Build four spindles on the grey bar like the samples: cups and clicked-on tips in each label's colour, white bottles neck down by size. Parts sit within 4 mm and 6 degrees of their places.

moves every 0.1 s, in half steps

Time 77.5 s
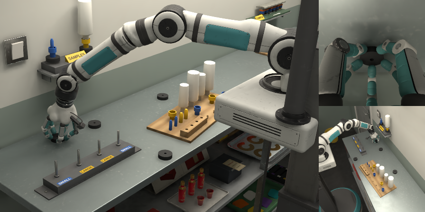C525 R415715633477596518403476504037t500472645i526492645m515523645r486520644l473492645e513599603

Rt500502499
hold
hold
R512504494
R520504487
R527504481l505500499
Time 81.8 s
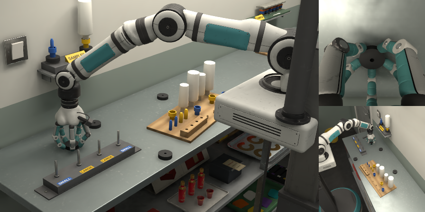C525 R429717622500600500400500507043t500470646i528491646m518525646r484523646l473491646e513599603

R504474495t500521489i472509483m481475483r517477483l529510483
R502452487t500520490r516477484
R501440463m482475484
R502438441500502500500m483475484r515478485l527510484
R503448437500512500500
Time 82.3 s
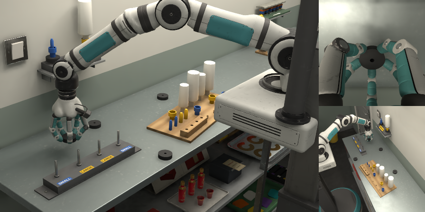C525 R428704613500600500400500509042t500471645i528491646m517524646r484522645l474491646e514588599

R502464441500522500500
R501472443500530500500
R501474438500532500500
R502470424500530500500
R502466411498530499500
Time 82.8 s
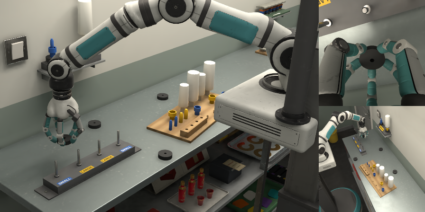C525 R428696594500600500407500536042t500471645i528491646m517524646r484522645l474491646e515580590

R501466406498530499500
R502466408500530500500
R502472424500530500500
R501478438499530502500
R502486444499522502500
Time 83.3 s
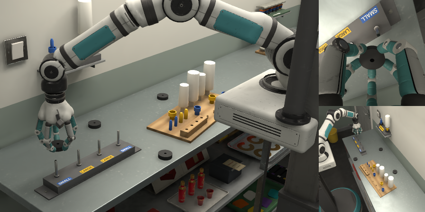C525 R428689572500600500421500561042t500471645i528491646m517524646r484522645l474491646e517576579

R502492444500512500500
R501510456500506500500
R502524471
R504520488m484474484r515477485l527511484
R504506498
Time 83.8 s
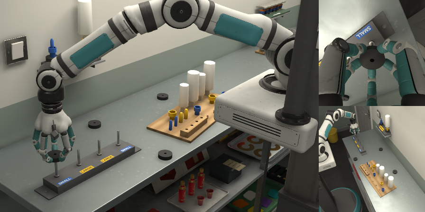C525 R428693563500600500423500564042t500471645i528491646m518524646r484522645l474491646e516579574

hold
R503498500
hold
hold
hold
R503500502
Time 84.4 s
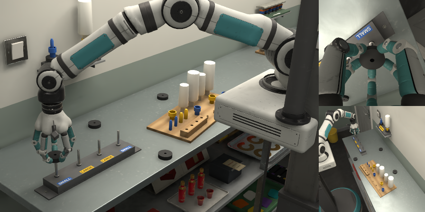C525 R428693563500600500423500564042t500471645i528491646m518524646r484522645l474491646e516580574

R503506502
R503508502
R504508501
R503508500
R503508500
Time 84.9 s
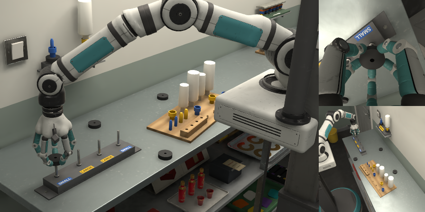C525 R427696564500600500423500564042t500471645i528491646m518524646r484522645l474491646e516581574

R503508500
R504510501
R504510501r514476485l526511485
R504508501
R503506500
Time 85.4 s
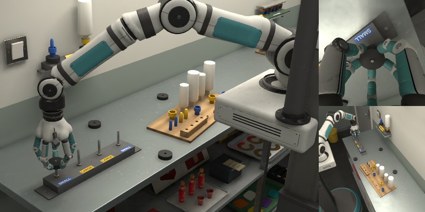C525 R428700564500600500423500564042t500471645i528491646m518524646r484522645l473491646e515583574

R503508500
R503508500
R504508501
R503508502
R502510501
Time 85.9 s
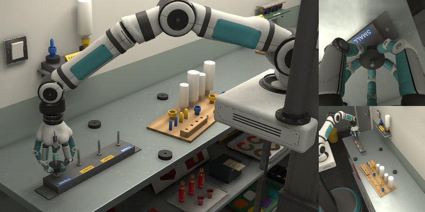C525 R428703564500600500423500564042t500471645i528491646m518524646r484522645l473491646e514585574

R503508500
R503508500
R503508500
R503508500
R504508501
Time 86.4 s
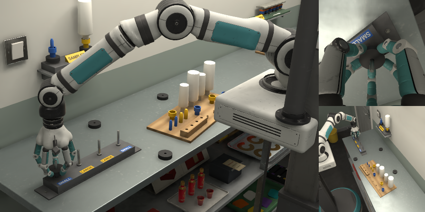C525 R428706564500600500423500564042t500471645i528491646m518524646r484522645l473491646e514587574

R504508501
R503508500t500517492i476507487m486478487r512479488l523510488
R503506500t500507497i489503496m494490496r505491496l510504496
R503504500t500499500i500500501m500500501r500500501l500500501
R502502501i501500500m500501500r500501500l499500500
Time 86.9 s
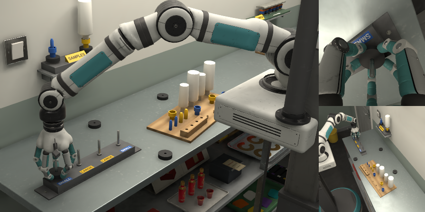C525 R427708564500600500423500564045t500469646i529491647m519525647r483523647l472490647e513589574

hold
R504502501t500500499i500500499m500500499r500500499l500500499
Rt500498499i502499499m501501499r499501499l498500499
Rt500494500i505498500m504504500r496505500l494498500
Rt500492501i507498500m504505500r495507500l492498500
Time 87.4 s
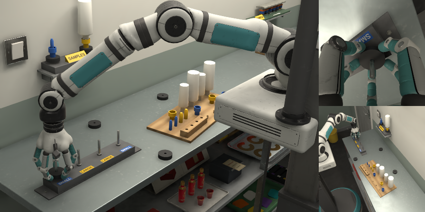C525 R428709564500600500423500564052t500465645i532490646m521528646r481526646l468489646e513590574

Rt500495501i505498500m503504500l494499500
Rt500499501i502499500m501501500r498503500l497500500
hold
hold
R503470500
R504440501
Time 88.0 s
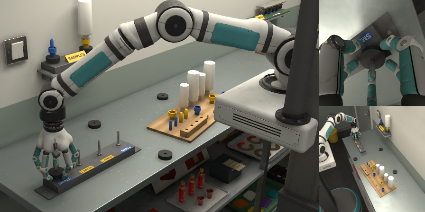C525 R428706564500600500423500564059t500463646i536488646m522530646r478530646l464489646e513588574

R503420502
R504418511
R507430533
R514452561500498500500t500497500i502499500m501502500r499502500l498499500
R516476585503488502500t500496500i503499500m502503500r498503500l497499500
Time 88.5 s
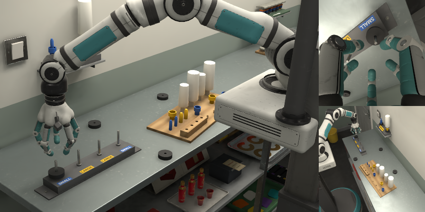C525 R429688571499600500423500563060t500462646i536488646m523530646r478531646l464489646e518574578

R518494599508476503500
R519506604508474503500m501502500
R520512606506478502500
R522514607505480504500
R520512606506480505500
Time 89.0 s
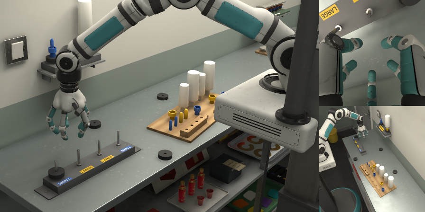C525 R433690600496600505411494545066t500459646i539487646m524533647r476533646l461488646e520570590

R520512606506480505500
R520514606506482502500
R522514607506482502500
R520514606506480505500
R520512606506480505500
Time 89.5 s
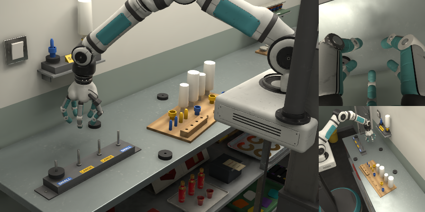C525 R438694630491599509404489527066t500459646i539487646m524533647r476533646l461488646e523570603

R520512603505480504500
R518512589506476505500
R516516578509472504500
R517528580508482503500
R516540585
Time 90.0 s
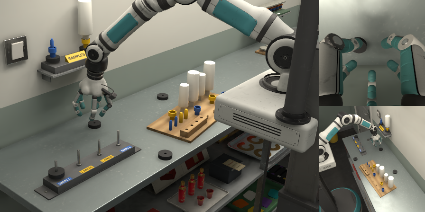C525 R443700655486598512401485506066t500459646i539487646m524533647r476533646l461488646e525574616

R513550562
R507552533
R503534512
R503512502
hold
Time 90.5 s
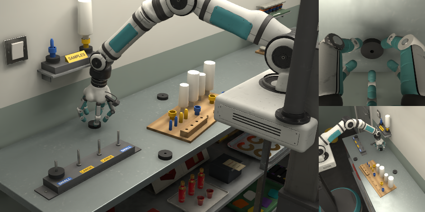C525 R444711664485598512401485506066t500459646i539487646m524533647r476533646l461488646e523583621

hold
hold
hold
R502510501
R502520501t500501500m499499500l501500500
R503522500t500505500i497501500m497496500r502497500l504501500
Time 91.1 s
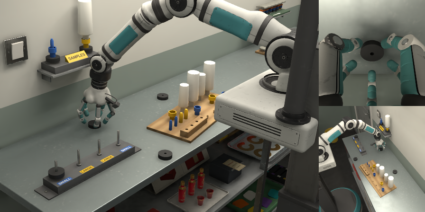C525 R444713664485598512401485506066t500459646i539487646m524533647r476533646l461488646e523585622

R503516500
R503508500t500505500i497501500m497496500l504501500
Rt500505500i497501500m497496500r502497500l504501500
Ri497501500m497496500l504501500
Rt500505500i497501500m497496500r502497500l504501500
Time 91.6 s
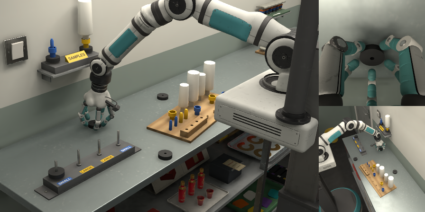C525 R444716664485598513401485506053t500467646i534489646m520527647r479530646l467489646e522587622

Rt500504500i497501501m497496500r502497501l504501500
Rt500504500i497501501m497496500r502497501l504501500
Rt500499500i496501500m499498500r502497500l504502500
Rt500499500i495502500m500500499r503496500l504502500
Ri495502500m500500499r503496500l499500500
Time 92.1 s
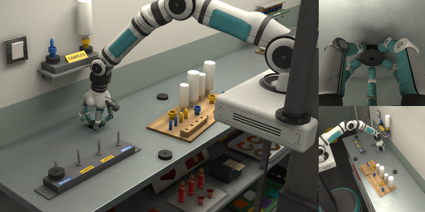C525 R444716664485598512401485506047t500469647i531490647m518525647r482526647l471491647e522587622

Ri501500500r503496500
Ri501500500r503496500
Ri498500500r500499500l501500500
Rt500506498i490503497m495493497r505493496l509503497
hold
hold
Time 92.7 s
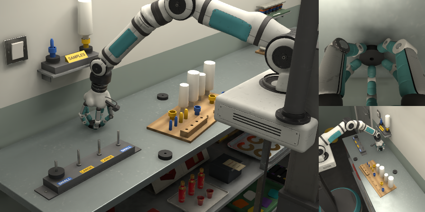C525 R444716664485598513401484506040t500470646i529491647m517524646r485520645l471491647e522587622

R502488501t500505498i491503496r503496498l509502496
R502478501t500506498i489503496m495493497r504495498l510502496
R503480500i488503495m495492496r504494497l512503495
R503490500t500507497i487503495m494491496r505493497l513503495
Rt500508497i486504494m494490496r506492496l514503495
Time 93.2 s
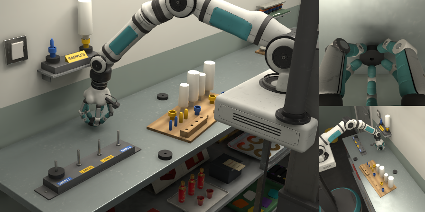C525 R444713664485598513401484506038t500472646i528491647m516522645r485520646l471492646e523585621

Ri485504493m493490495r507491495l515503494
R502496497t500508497i486504494m494491496r507491495l513504495
R504488475500504500500t500506498i492503497m495494497r505493496l508503497
R502482451500510500500t500494503i510497506m505508505r495507505l491498505
R502484461500508500500t500495504i509497507m505507506r495506506l492498506
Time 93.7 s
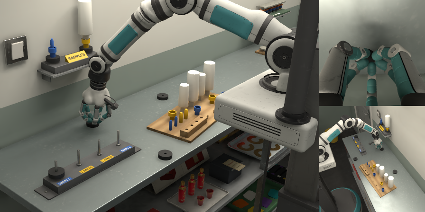C525 R444711657486598513402484510021t500478644i516495643m511515643r491513643l483495643e522582618

Rt500497504i505498506m503504506r497505506l495499506
Rr500500502l500500502
Rt500504500i496501500m498497500r502497500l504501500
Rt500505500i495502500m497495500r503496500l505501500
Rt500505500i495502500m497495500l505501500
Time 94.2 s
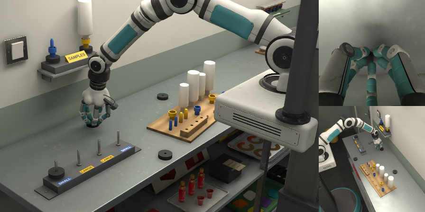C525 R444710657486598513402485511020t500481646i517495647m511515647r490513646l483494647e522581618

Rt500505500i495502500m497496500r503496500l505501500
Rt500505500i494502500m496495500r503496500l505502500
Rt500505500i494502500m496495500r503496500l505502500
Rt500505500i494502500m496495500r503496500l505502500
Rt500505500i493502501m496494499r503495500l506502500
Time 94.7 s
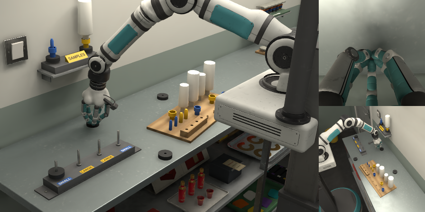C525 R444710657486598513402485511008t500487647i510497648m507510648r493509648l489496648e522581618

Rt500505500i492502501m495493501r504494501l507503500
Rt500503499i494502500r504494501l507503501
Rt500498499i504499497m501502497r498503498l498499498
R502498504t500495498i508498496m504505495r496506496l494498496
R502498507502498501500t500492499i511497496m508510498r493509497l490497496
